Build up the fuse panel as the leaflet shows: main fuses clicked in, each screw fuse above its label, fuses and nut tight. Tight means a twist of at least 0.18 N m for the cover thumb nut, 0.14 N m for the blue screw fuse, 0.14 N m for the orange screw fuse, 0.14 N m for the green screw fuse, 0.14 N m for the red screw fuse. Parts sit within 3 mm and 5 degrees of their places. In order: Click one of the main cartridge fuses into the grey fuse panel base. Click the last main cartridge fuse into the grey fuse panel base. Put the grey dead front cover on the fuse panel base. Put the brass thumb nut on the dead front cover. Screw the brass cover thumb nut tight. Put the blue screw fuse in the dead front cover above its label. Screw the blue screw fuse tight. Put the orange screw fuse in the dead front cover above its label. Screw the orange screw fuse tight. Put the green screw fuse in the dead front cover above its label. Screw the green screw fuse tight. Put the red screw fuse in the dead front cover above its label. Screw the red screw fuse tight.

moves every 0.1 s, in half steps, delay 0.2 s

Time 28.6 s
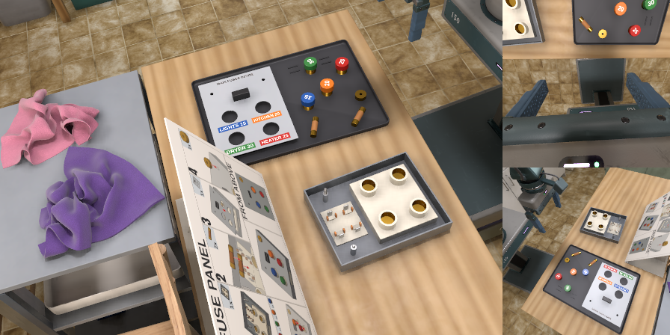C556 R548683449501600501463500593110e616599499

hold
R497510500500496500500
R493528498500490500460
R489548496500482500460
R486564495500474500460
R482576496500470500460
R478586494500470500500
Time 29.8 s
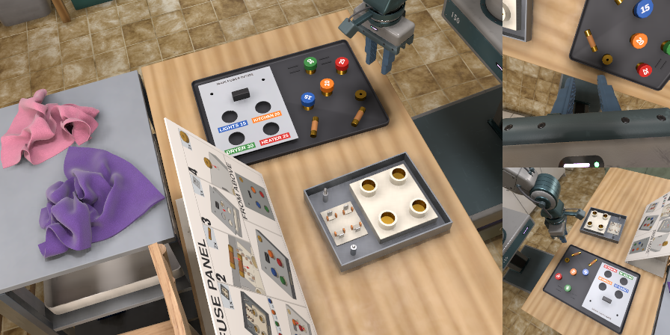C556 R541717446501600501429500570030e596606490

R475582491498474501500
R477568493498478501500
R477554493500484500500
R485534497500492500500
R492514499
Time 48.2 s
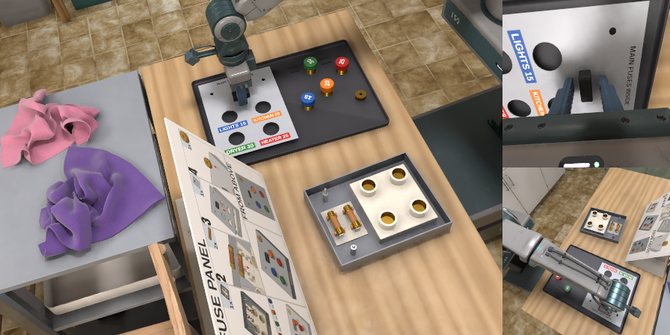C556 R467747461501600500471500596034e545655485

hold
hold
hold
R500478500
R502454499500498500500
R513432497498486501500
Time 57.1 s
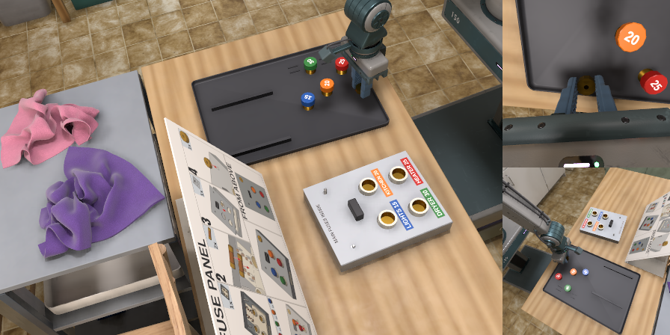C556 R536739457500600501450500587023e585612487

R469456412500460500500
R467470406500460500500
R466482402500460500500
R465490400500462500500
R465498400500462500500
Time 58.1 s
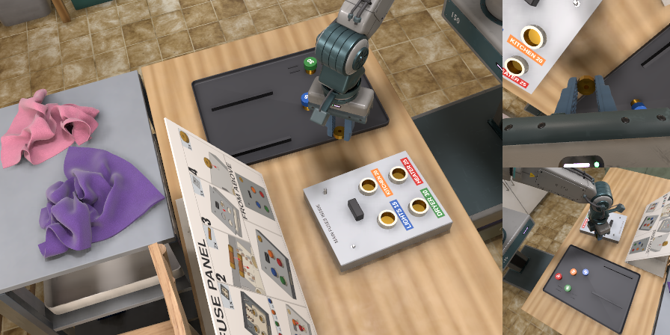C556 R519727410501600501405500532023e569631468

R477532434498476501500
R483530452500484500500
R490516475500492500500
R498506491
hold
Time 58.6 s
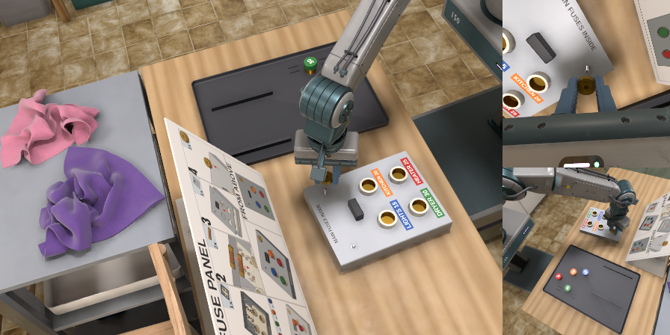C556 R512735392501600501400501510023e564648456

hold
hold
R501504502
R501508502
R500510500
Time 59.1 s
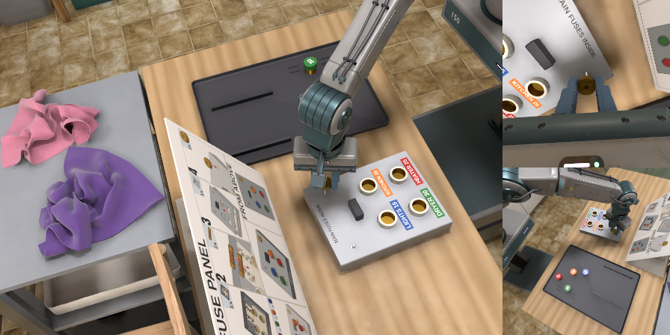C556 R512736391501600501400501509023e564647457

R500510500
R501512502
R501512502
R498512501
R500512500
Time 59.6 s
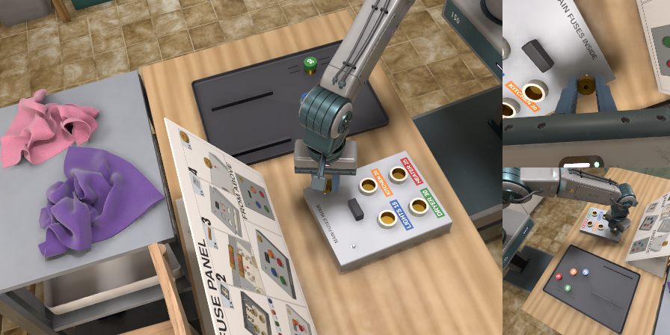C556 R512738391501600501400500509023e563648456

R500510500
R501508502
R501506502
R500500500
hold
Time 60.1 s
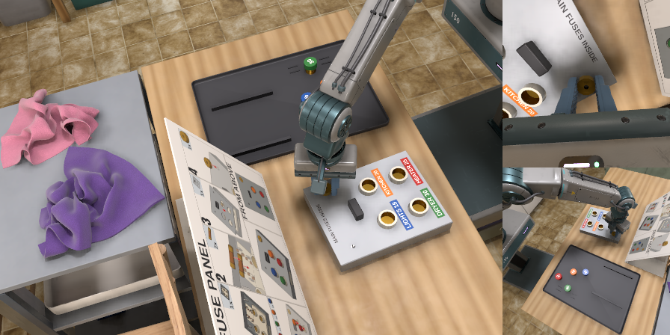C556 R512741391501600501400500509023e563650456

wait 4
R501500502500546500500
R501500502500594500500
R501502502500612500500
R501500502500612500500
R501500502500612500500
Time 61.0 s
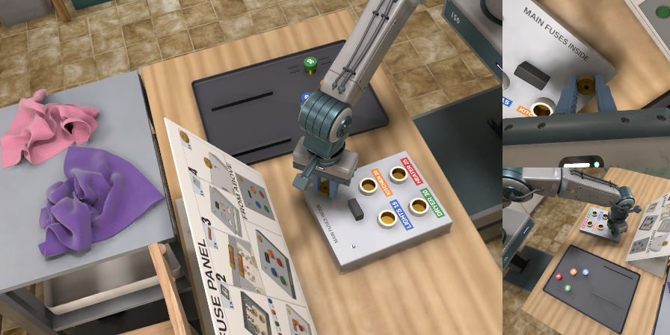C556 R512741391500600501420500560023e565649453

R501500502500614500500
R502500503499614498500
R502500503499612498500
R502500503502612499500
R502500503502614499500
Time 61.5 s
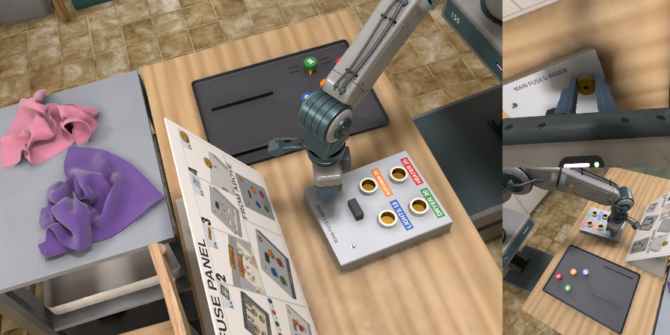C556 R512741392500600500512500599023e571648448

R502500503500614500500
R502500503500614500500
R502500503500612497500
R502500503500612497500
R502500503502614499500
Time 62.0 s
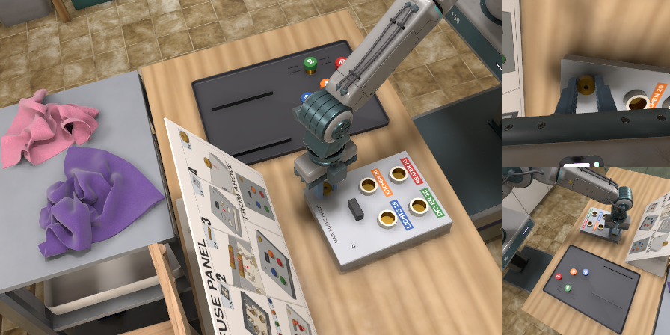C556 R512741392500600500593500538023e576649443

R502500503502606499500
R502500503500566500500
R502500503500524500500
hold
hold
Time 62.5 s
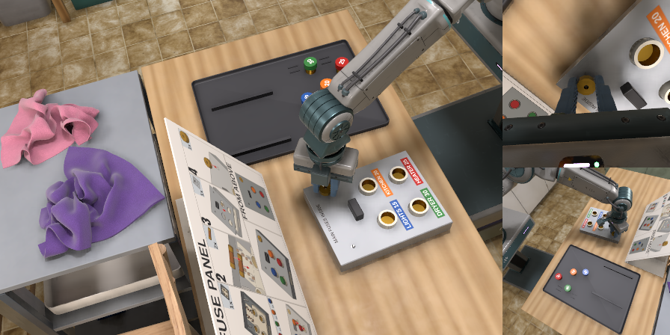C556 R512741392500600500595500467023e579650440

R500498500500500500500
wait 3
R501500502500500500515
R501500502500500500511
hold
hold
R500500500500482500500
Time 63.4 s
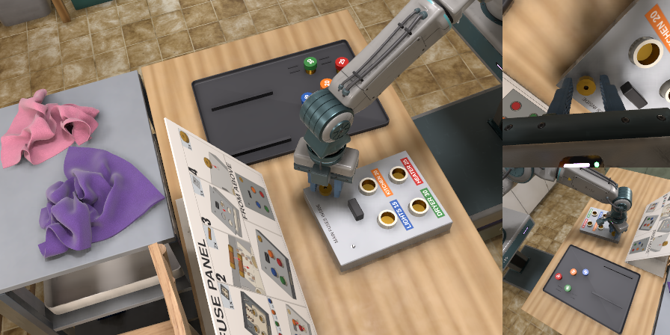C556 R513741392500600500594500467034e579649440

R501500502502438499500
R500500503502402499500
R498500501500390500500
R500498500498388501500
R501498502500388500500
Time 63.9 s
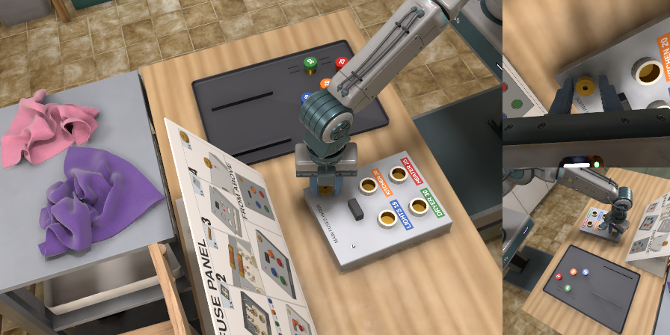C556 R513741392500600501598499518034e576649443

R500500500500388500500
R500500500500388500500
R500500500500388500500
R500498500500388500500
R500500500500388500500
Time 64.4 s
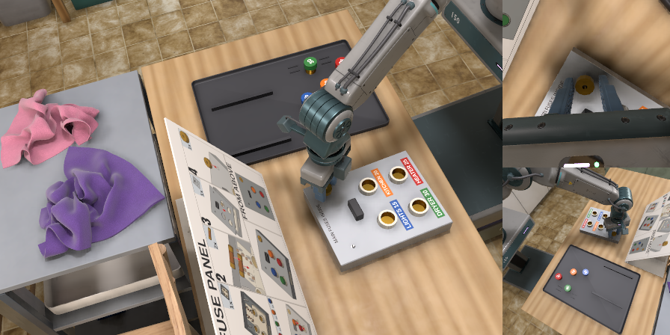C556 R513741392500600501533499594034e571647448

R500500500500388500500
R500500500500388500500
R500500500500386500500
R500500500500386500500
R500500500500388500500
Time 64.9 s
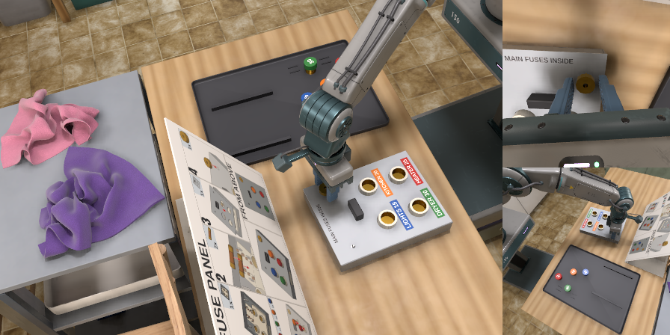C556 R513741392500600501434500575034e566648453

R500500500500388500500
R500500500500388500500
R500500500500388500500
R500498500498388501500
R498498501498388501500
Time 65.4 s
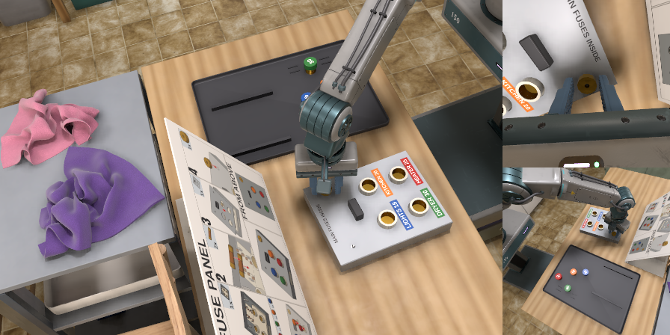C556 R513741392501600501402501479034e561650457

R501500502500388500500
R500502500500388500500
R500500500500388500500
R500498500500388500500
R500500500500388500500
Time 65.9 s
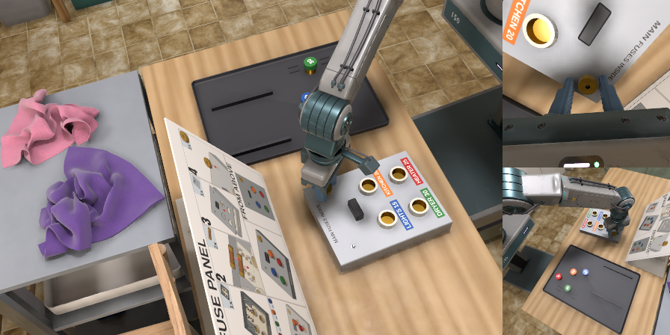C556 R513741392501600501470501405034e557652462

R500500500500406500500
R498500501498448501500
hold
hold
R502500499500500500466
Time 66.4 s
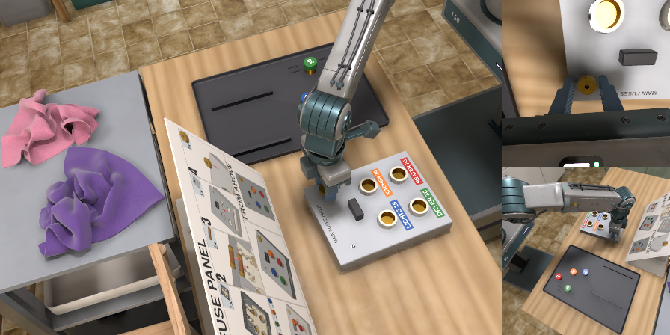C556 R513741392500600501544500410034e554654465

hold
hold
hold
R498500501500504500500
R498500501500538500500
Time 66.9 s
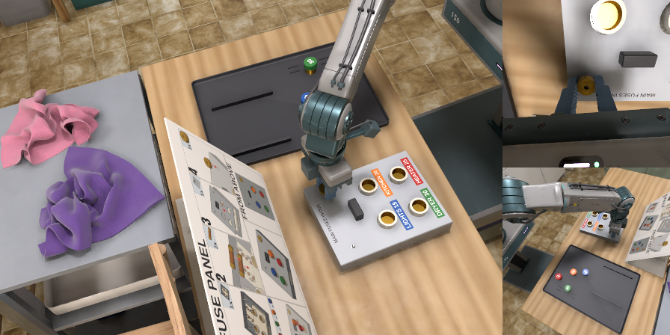C556 R513741392500600500544500410023e554654464

R498500501500584500500
R500500500500608500500
R500500503500612500500e511490489
R500500503500612500500
R500500503500612497500
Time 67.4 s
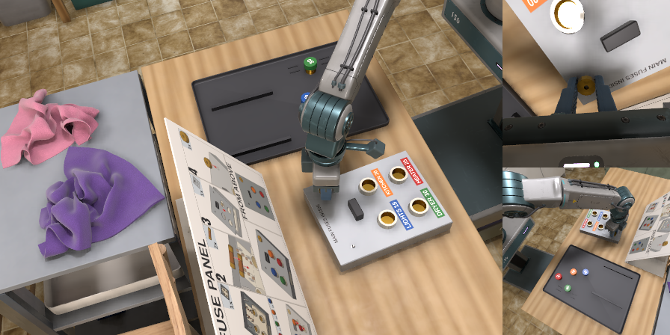C556 R513741391500600500474500404023e557652462

R500500503500612497500
R500500503502612499500
R501500504502614499500
R501500504502614499500
R501500504502612499500
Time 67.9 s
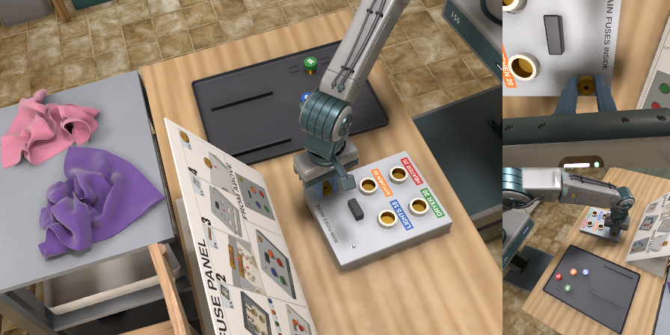C556 R513741391500600500403500476023e561650458

R502500503502612499500
R502500503502612499500
R504500505500612497500
R504500505500614497500
R502500503500614497500
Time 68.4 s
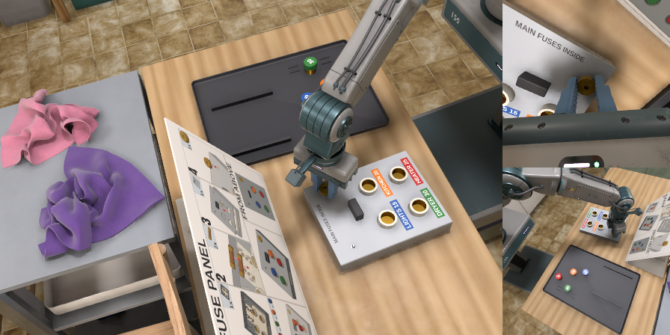C556 R512741391500600500431500572023e567648452

R504500502500612497500
R504500502500612497500
R504502502500612497500
R504502502500612497500
R503502500500612497500
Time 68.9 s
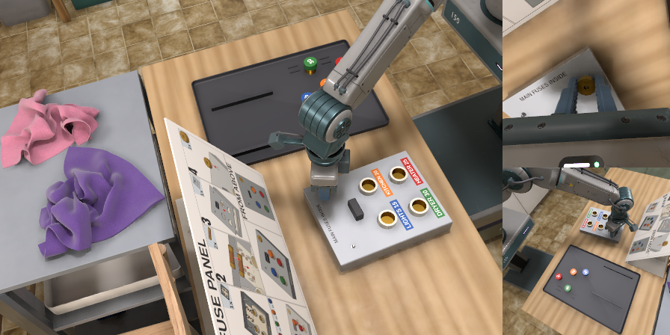C556 R512741392500600500529500596023e572648447

R503502500502612499500
R503502500502612499500
R502502499500612500500
R502502499500614500500
R502502499499610498500
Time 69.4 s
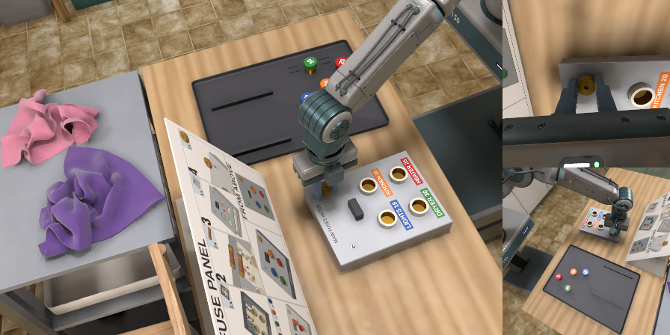C556 R512741392500600501598500522023e577649442

R502502499500574500500
R502502499500530500500
hold
hold
R500502497500498500515
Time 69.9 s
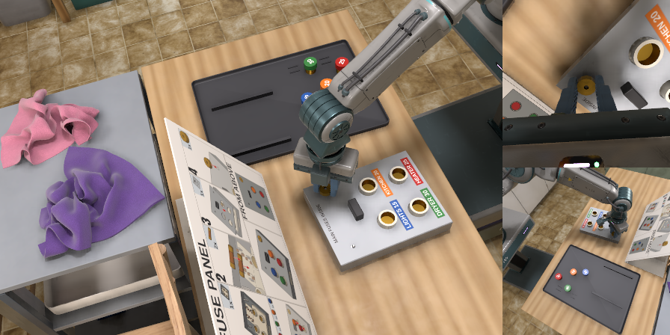C556 R513741392500600501594500467023e580650439

R500502497500498500511
hold
hold
R500498503500482500500
R498498501500440500500
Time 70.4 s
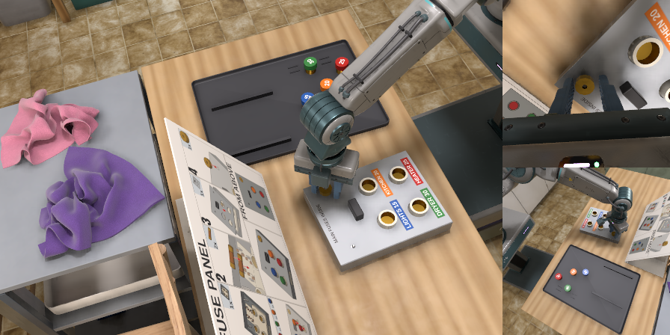C556 R513741391500600501595500468034e580650439

R498500501500404500500
R500500500500390500500
R500498500500388500500
R500498500500386500500
R500500500500386500500
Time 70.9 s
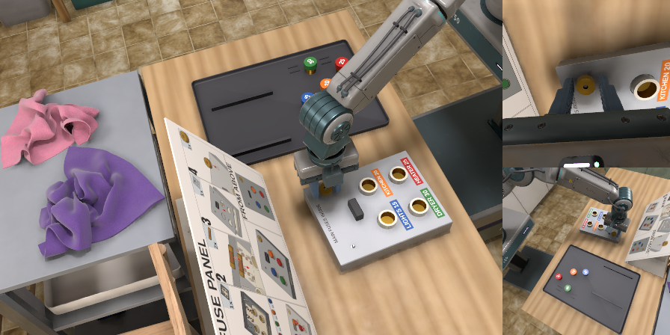C556 R513741391500600501588499547034e576649443

R500500500500388500500
R500500500500388500500
R501500502500388500500
R500500500500388500500
R500498500500388500500
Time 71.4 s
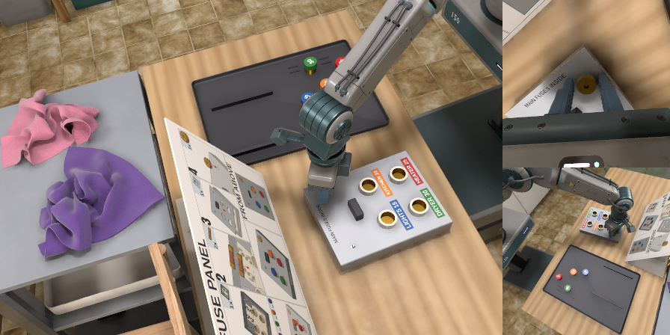C556 R513741391500600501502499600034e571648448

R500498500500388500500
R501500502500388500500
R500500500500388500500
R500500500500388500500
R498500501500388500500
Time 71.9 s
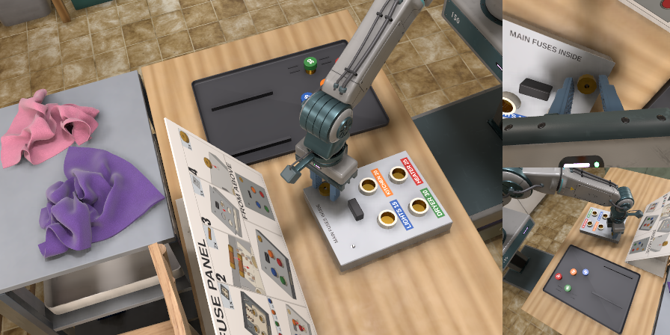C556 R513741391501600501414500551034e566649453

R501500502500388500500
R500500500500388500500
R500500500500388500500
R500500500498388501500
R501500502498388501500
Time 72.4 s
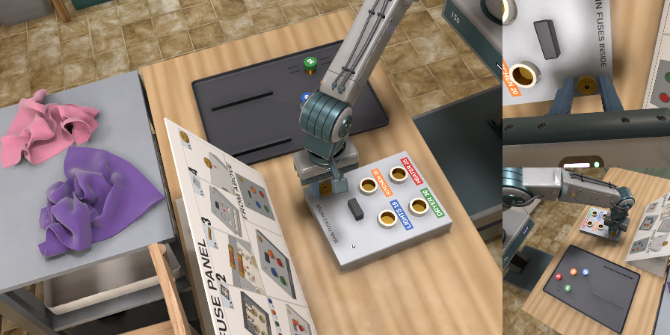C556 R513741391501600501413501450034e561651458

R500500500500388500500e479514522
R500500500500388500500
R498500501500388500500
R501500502500386500500
R500500500500404500500
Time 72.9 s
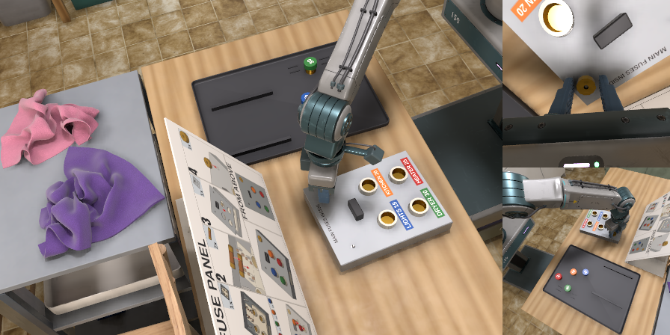C556 R513741392501600501501501400034e555654463

R500500500498448501500
R500500500
R500500500500500500500
hold
R500500500
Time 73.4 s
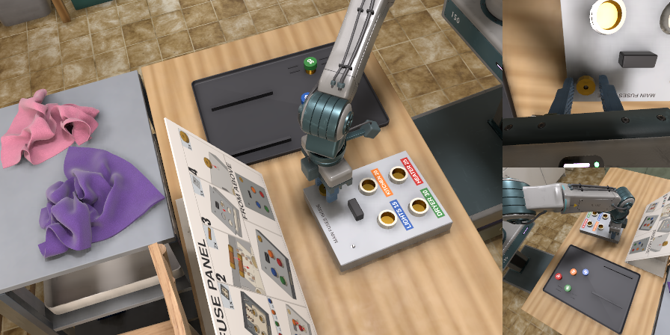C556 R513741392500600500544500410034e554655465

R500498500500500500466
hold
hold
hold
R500500500500518500500
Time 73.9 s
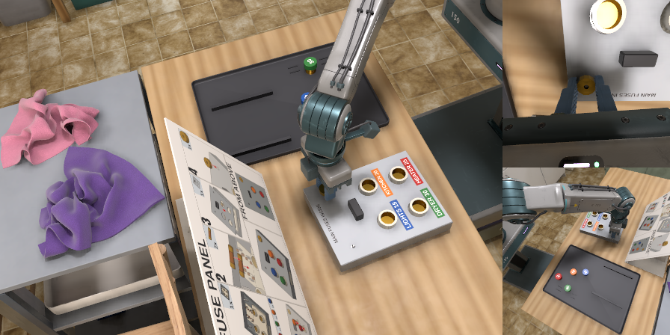C556 R513741392500600501544500410023e554655464

R500500500500562500500
R500500500500598500500
R500500500500610500500
R500500500500612500500
R500500500500612500500
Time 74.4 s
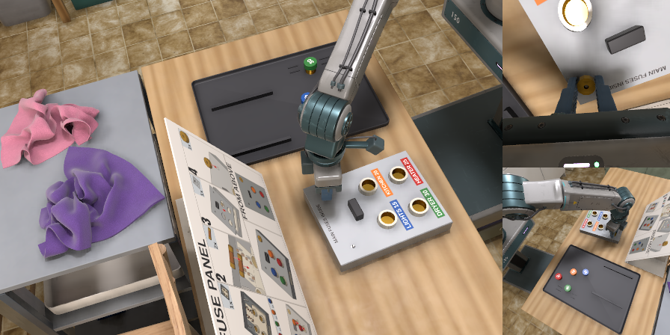C556 R513741391500600501484501401023e556653462

R500500500500612500500
R501500502500612500500
R501500502499612498500
R501500502499612498500
R501500502502612499500
